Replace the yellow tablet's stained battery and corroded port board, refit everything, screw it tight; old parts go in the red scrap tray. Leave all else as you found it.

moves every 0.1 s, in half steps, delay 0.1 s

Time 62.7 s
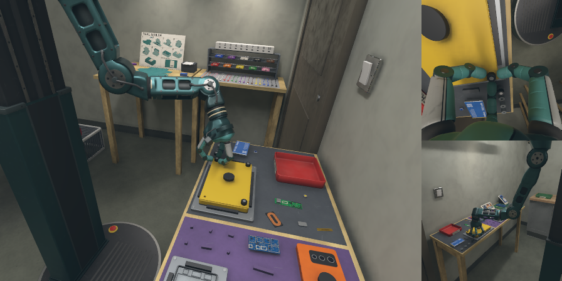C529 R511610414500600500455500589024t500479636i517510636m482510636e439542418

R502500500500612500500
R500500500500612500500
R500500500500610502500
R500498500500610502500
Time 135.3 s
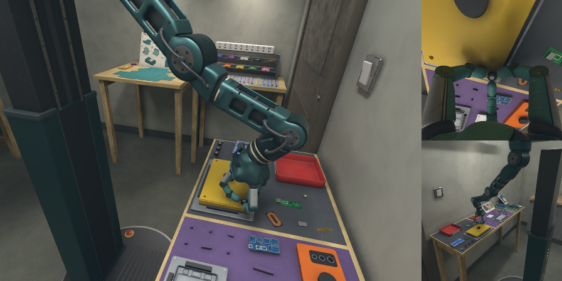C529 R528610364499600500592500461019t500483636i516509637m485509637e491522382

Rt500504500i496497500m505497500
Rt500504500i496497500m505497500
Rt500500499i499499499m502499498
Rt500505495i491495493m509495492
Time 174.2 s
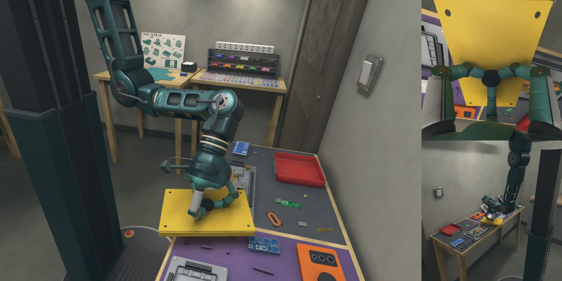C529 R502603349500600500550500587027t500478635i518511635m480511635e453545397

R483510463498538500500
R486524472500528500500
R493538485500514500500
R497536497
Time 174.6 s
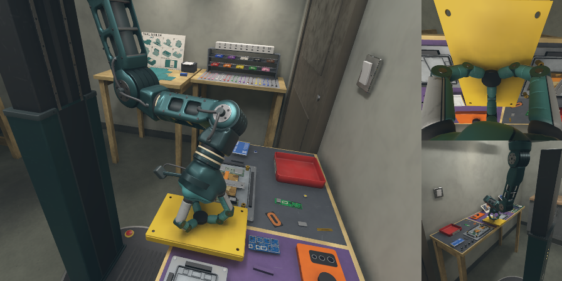C529 R499608343500600500566500575027t500478635i518511635m480511635e456544393

R500520502
hold
hold
hold
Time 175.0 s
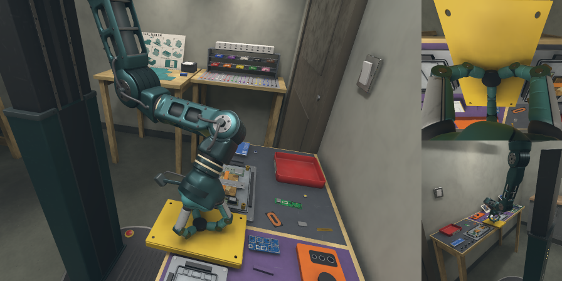C529 R500610344500600500566500575027t500478635i518511635m480511635e456544393

R500510500498500500500
R500518502496498501500
R500518502
R500514500
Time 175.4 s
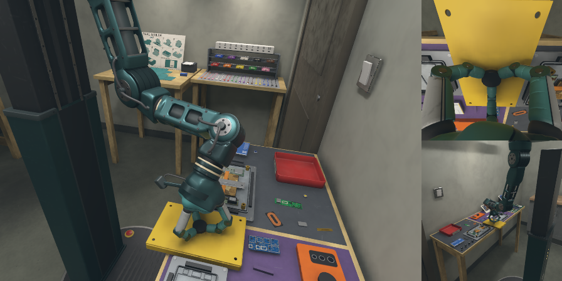C529 R500614344499600498565502576027t500478635i518511635m480511635e457544393

hold
R500502500i485492490
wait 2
Rt500505497i492496496m509495495
Rt500500501i499500500m501500500
Rt500499500i501500500m499500500
Rt500499500m499501500
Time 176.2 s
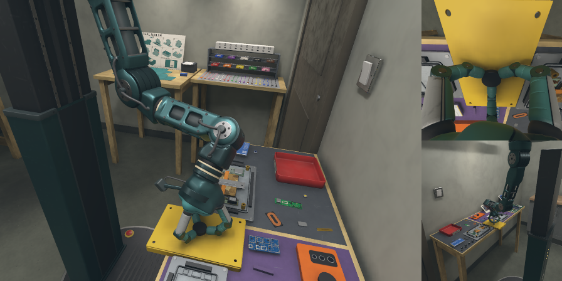C529 R500614344500600498565502576031t500476636i520511636m479512636e457544393

Rt500498499i501501499m499501499
Rt500497499i502501499m498501499
Rt500493500i507504500m495503500
Rt500495501m495503501
Rm497502501
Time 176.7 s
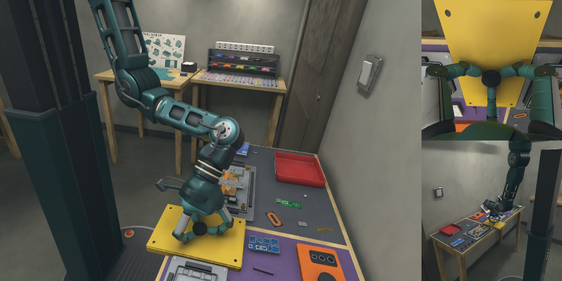C529 R500614344499600498565502576042t500470635i525514636m474515636e457544393

hold
R500492500
R500476500
R504462507500494500500
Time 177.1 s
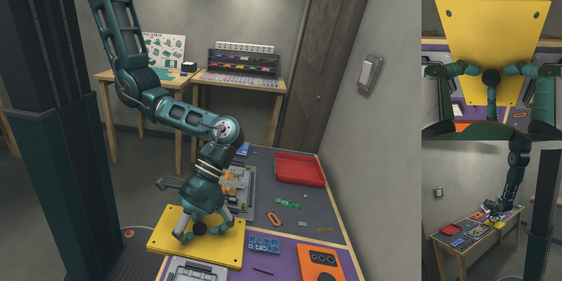C529 R500612344500600498565502576045t500469636i527516636m473515636e456544393

R509456523500486502500
R515464538501476506500
R521482547503468505500
R523496550503464505500
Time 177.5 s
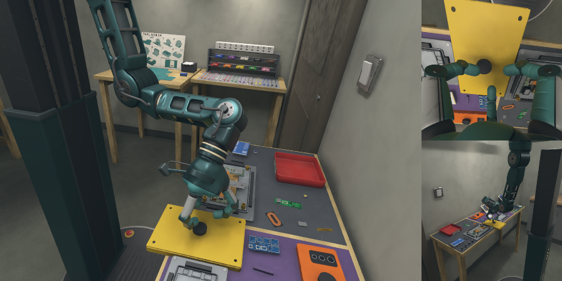C529 R502605350497600499552503585045t500469636i527516636m473515636e455545397

R524502552503464505500
R524500552503466505500
R524500552505466505500
R524500552505464505500
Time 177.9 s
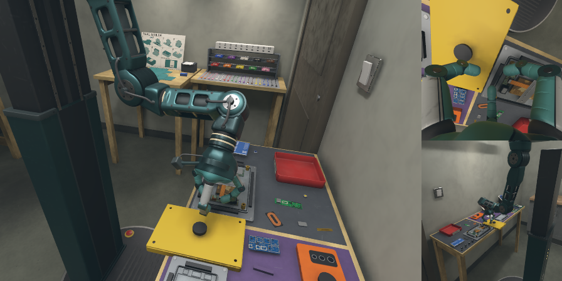C529 R507605361493600500529502596045t500469636i527516636m473515636e454545400

R524500554505464505500
R524500554507464505500
R524500552507464505500
R524500552507466505500
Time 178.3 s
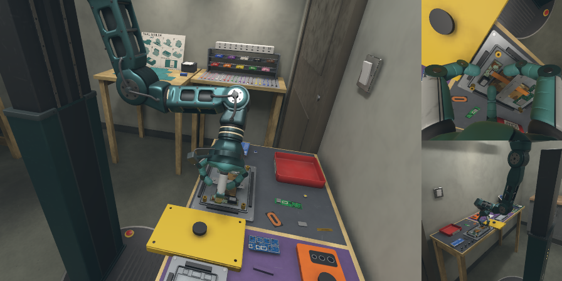C529 R512605373489599501503499600045t500469636i527516636m473515636e454545403

R524500552507466505500
R524500552507466505500
R523500550507466505500
R520506543507470503500
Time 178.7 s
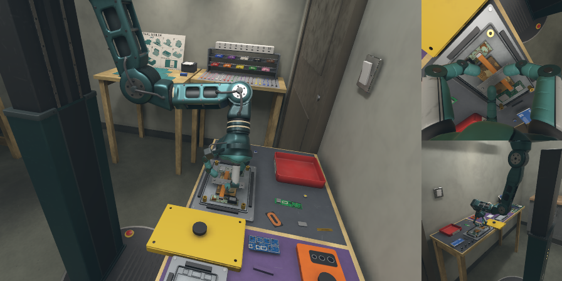C529 R517605384485599503478494597045t500469636i527516636m473515636e456545405

R514518528504480501500
R505522515502490502500
hold
hold
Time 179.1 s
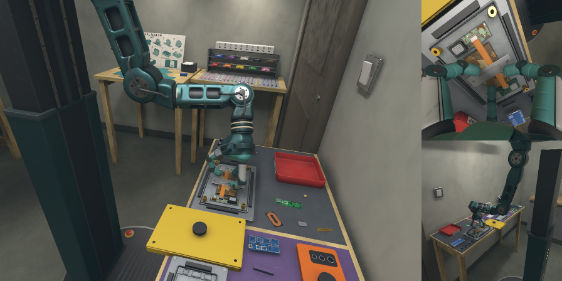C529 R519608388483599503469492595045t500469636i527516636m473515636e457545406

hold
R500500500
R500506500t500501500
R500516500t500503499i497498499m503498499
R500522500t500503500i499499500m502499500
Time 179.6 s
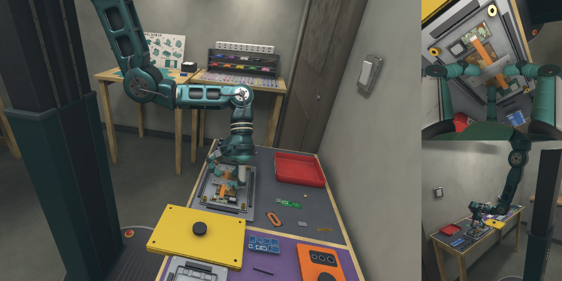C529 R519610388483599503469492595043t500470636i527515636m474515636e457545406

R500518500t500501500
R500512500t500503500i497498499m503498499
Rt500499500i500500501m501500500
Rt500501500i497498499m503499499
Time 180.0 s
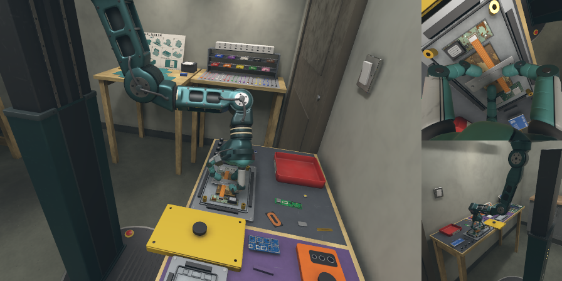C529 R519612388484599503469492595038t500473635i524514636m477513635e458545406

Rt500503499i496498498m504497498
hold
Ri497498499m503498499
R500500500t500502500i498499500m503498500
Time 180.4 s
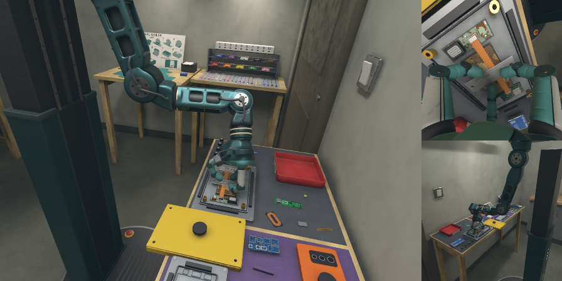C529 R519612388483599503469492595031t500475635i520512634m479512634e458545406

hold
Rt500501501i500500501m501499500
hold
hold
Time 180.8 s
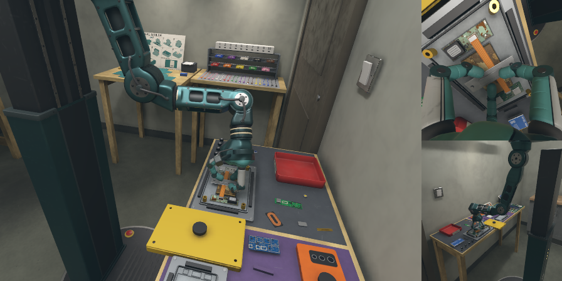C529 R519612388483599503469492595030t500476635i520512635m480512635e458545406

R500496498t500502500i499500500m502499500
R500490498m503498500
R500480500m503499499
R500476500
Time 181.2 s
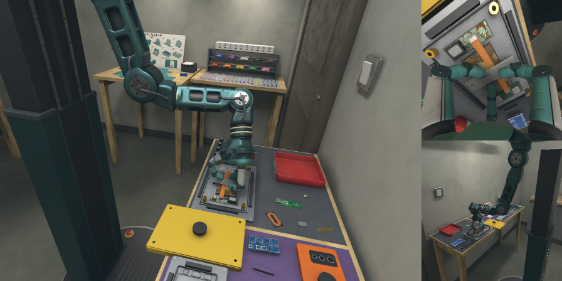C529 R519610388483599503469492595029t500477636i519511635m480512636e457545406

R500482500
hold
hold
hold
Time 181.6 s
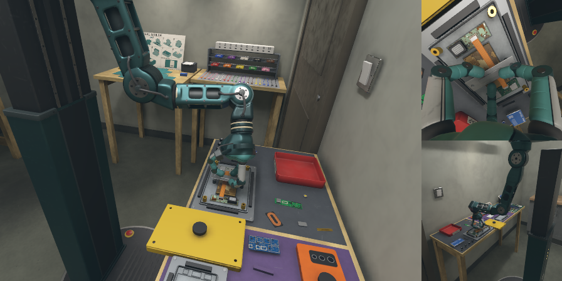C529 R519608388483599503469492595029t500477636i519511635m480512636e457545406

R500488490502504500500
R495480477502508500500
R490484455502512502500
R486494439503516505500
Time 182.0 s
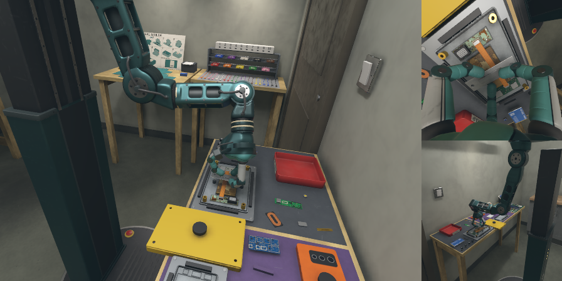C529 R517605381483598506475490596029t500477636i519511635m480512636e457545404

R487498431503520505500
R487500431503520505500
R487500431503520505500
R487500431501520506500
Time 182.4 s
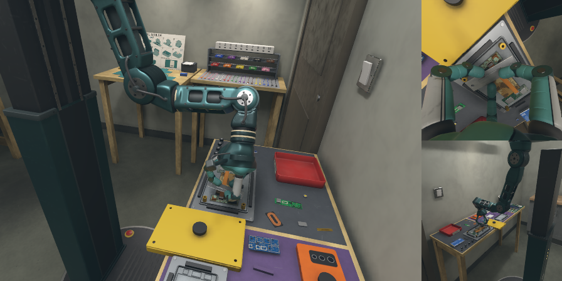C529 R514605367480597512490486599029t500477636i519511635m480512636e461543399

R487498431501520506500
R484500430502520508500
R484500430502520508500
R487500431501520506500
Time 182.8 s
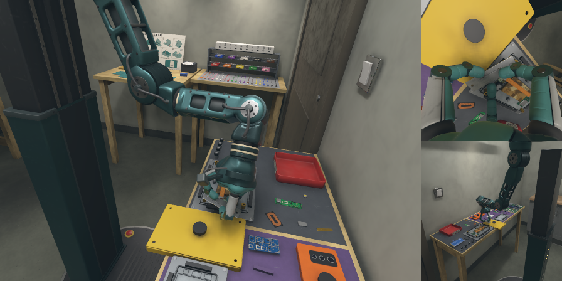C529 R511605352477596517506484599029t500477636i519511635m480512636e466540391

R487498431501520506500
R487500431502520508500
R488506437502518508500
R488514447501514506500
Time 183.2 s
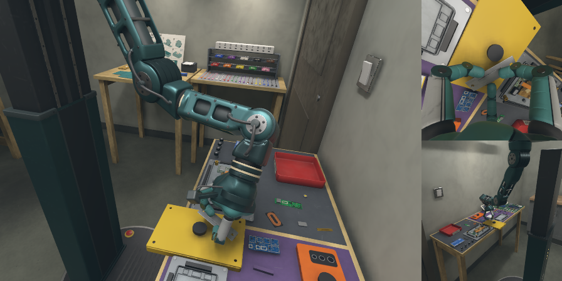C529 R509606340475595521519483597029t500477636i519511635m480512636e473535381

R493522467501508504500t500502499i499499500m503498498
R497526488t500503499i498499500m504498498
R500524500m504497498
R500516502t500502499i500500501m502498499
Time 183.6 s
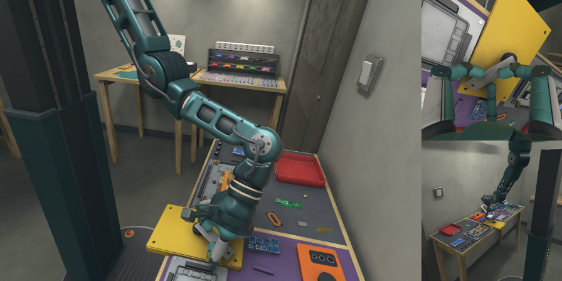C529 R508611336474594523522483596028t500477636i518510634m480512636e476531377

R500508502
hold
hold
hold
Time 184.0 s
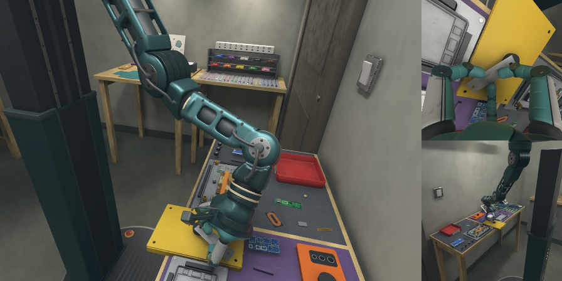C529 R508612336475594522522483596028t500477636i518511635m480511636e476531377

hold
Rt500501500m501500500
Rt500499500m499500500
Rt500498500i501501500m499501500
Rt500497500i502501500m498501500
Rt500496500i505503500m496502500
hold
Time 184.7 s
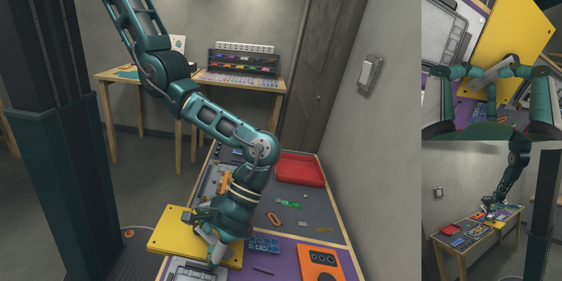C529 R508612336475594522522483596035t500474636i521512635m478513636e476531377

Ri503502501
Ri502501501
hold
R500498500
R500486500
R501474504500498498500
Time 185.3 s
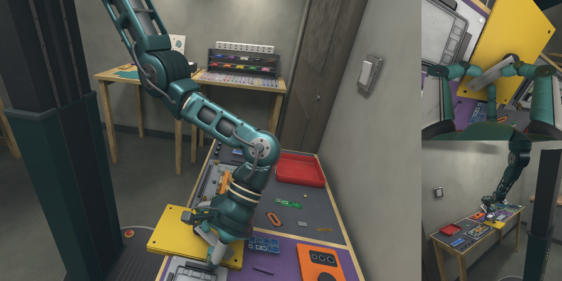C529 R508611336475594522522483596038t500472636i524514636m476514636e476531377

R506468525501490494500
R510472553500480490500
R510482574499470488500
R510494582501466485500
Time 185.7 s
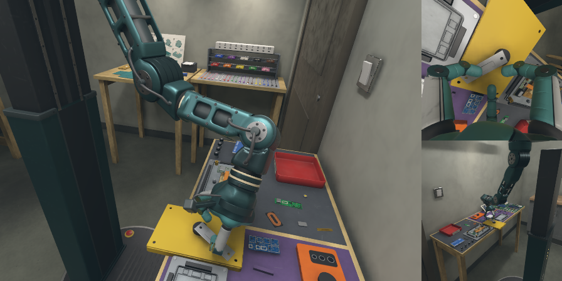C529 R510605345478596519508483598038t500472636i524514636m476514636e468539386

R512500581501466485500
R514500581501466485500
R516500580499466486500
R514500581499464486500
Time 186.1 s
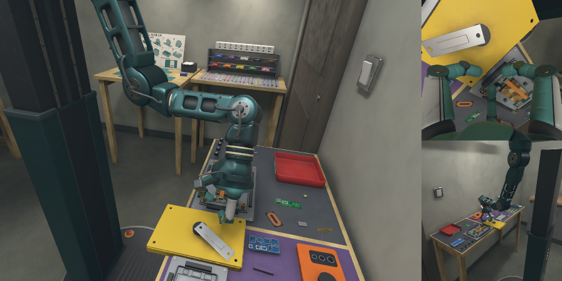C529 R513605362484598513482484597038t500472636i524514636m476514636e458544397

R514500581499464486500
R512500581499466486500
R512502581497466488500
R514502581495464489500
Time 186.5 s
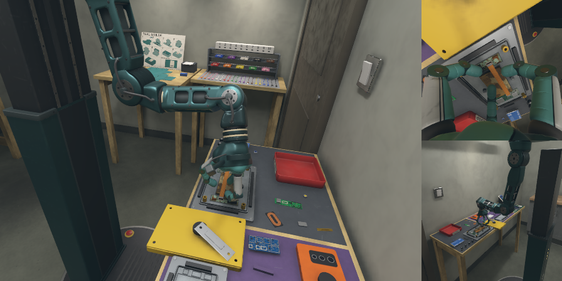C529 R515605379490599508456489589038t500472636i524514636m476514636e449547404

R516500580495464489500
R514500581495464489500
R514500581496466491500
R513504575496468491500
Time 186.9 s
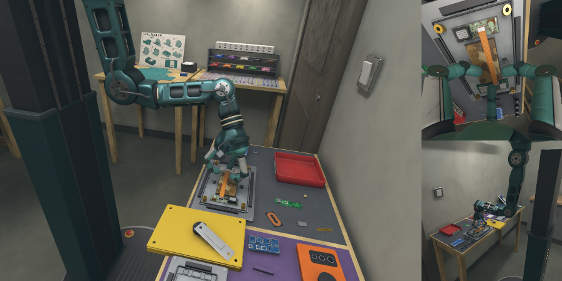C529 R519605396497600502434496575038t500472636i524514636m476514636e443547407

R510516555498476492500
R505526532499486496500
R501522512
R500508502500498500500
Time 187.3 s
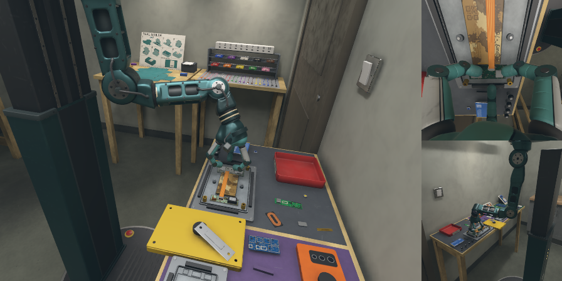C529 R520609404500600500426500567038t500472636i524514636m476514636e442547407

hold
hold
R500500500t500503500i498499500m502499500
Rt500505500i496498500m504498500
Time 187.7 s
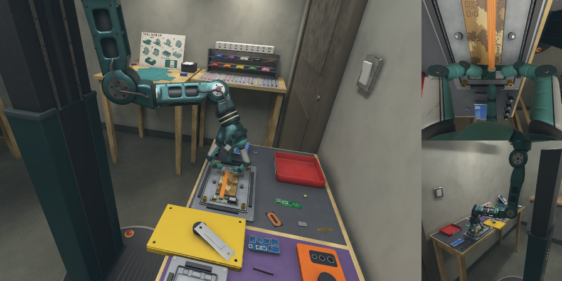C529 R520609404500600500425500566038t500473636i524514636m476514636e442547407

hold
Rt500503500i496498500m504498500
Rt500503500i496498500m504498500
Ri496498500m504498500
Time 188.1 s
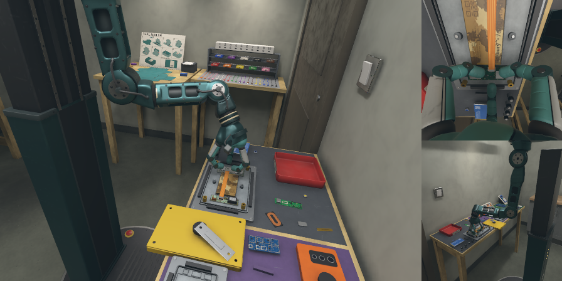C529 R520609404500600500425500566027t500478636i519511636m481511636e442547407

Rt500503500
Rt500502499i496498498m504498498
Rt500500501i499500500m501500500
Rt500501499i497498498m503498498
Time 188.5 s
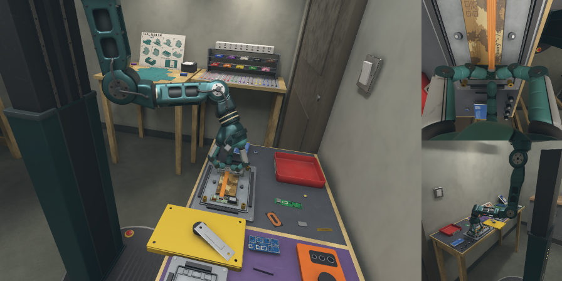C529 R520609404500600500425500566020t500481636i515509636m485509635e442547407

R500502500t500505497i492496496m507496496
R500510500t500501500i501501501m499501501
R500520502t500499502
R500520502
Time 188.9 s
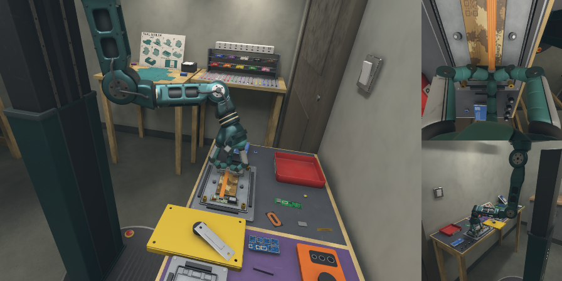C529 R520612404500600500425500566018t500482636i515509636m485509635e442547407

R500514500
hold
R500502500
hold
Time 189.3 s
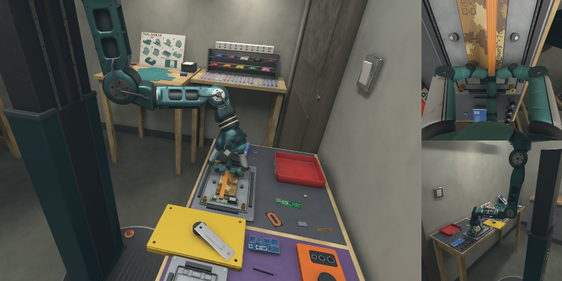C529 R520613404500600500425500566020t500481637i516509636m484509636e442547407

hold
Rt500503500i498499500m502499500
Rt500506500i496498500m504498500
hold
Rt500505500i496498500m504498500
Rt500499499i496498500m504498500
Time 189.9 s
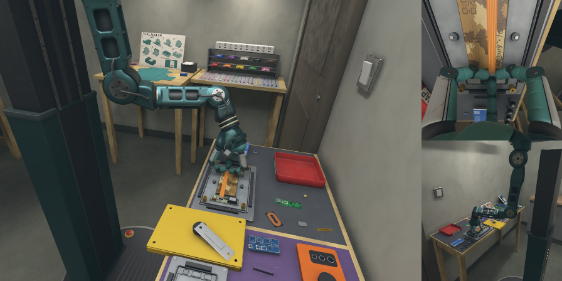C529 R520613404500600500425500566012t500487637i513507637m488507636e442547407

Rt500499499i499500500m504498500
Rm504498500
Rm504498500
Rm504498500
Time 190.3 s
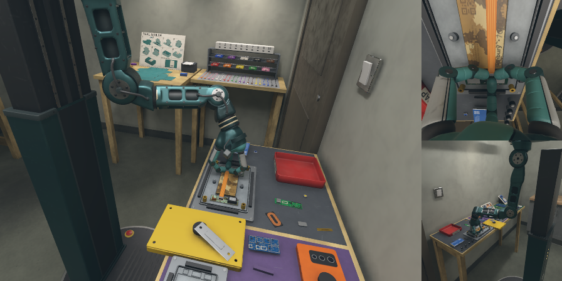C529 R520613404500600500425500566008t500486636i512507637m492505636e442547407

Rm504498500
Rt500503498i495497497m503498497
Rt500506496i492495494m506497494
R500500500502502500500
R500500498514502497500t500507496i490494493m506496494
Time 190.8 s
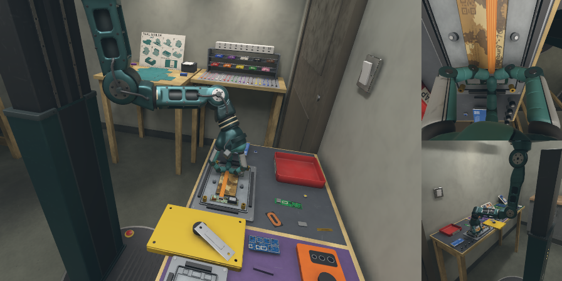C529 R520613404500600500425500566006t500486636i512507637m495503635e442547407

R500500498523500495500t500508495i488493491m508496493
R499500496529500493500t500509494m508495492
R499502496531500493500
R499502496531500493500i487492490m509495491
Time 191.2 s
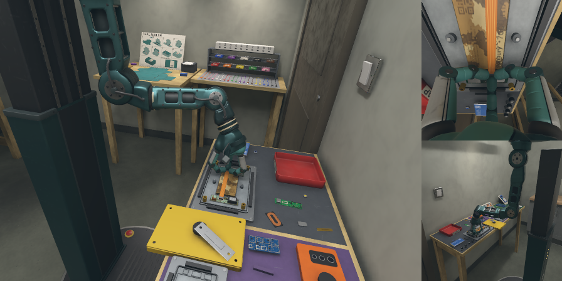C529 R520613404503599517425491566006t500486636i512507636m495503636e439548406

R499502496530500495500
R499502496530500495500t500510493i485492489m511494489
R499504496529500493500t500511492i484491487m511494489
R500504498520500496500t500511492i484491486
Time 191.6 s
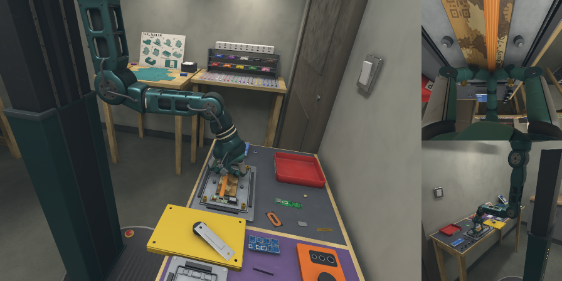C529 R520612404508592538425481563001t500487635i512507636m500500631e438548406

Ri484491487
hold
hold
Rt500506496i491495494m503498497
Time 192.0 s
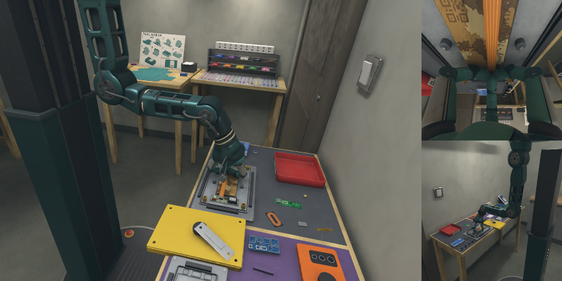C529 R520612404509590543425478562002t500487635i512507636m501500630e438548406

Rt500500499i499500500m501500500
Rt500499500i501500500m499500500
Rt500498500i502501500m499501500
Rt500497500i502501500m498501500
Rt500496500i503502500m497502500
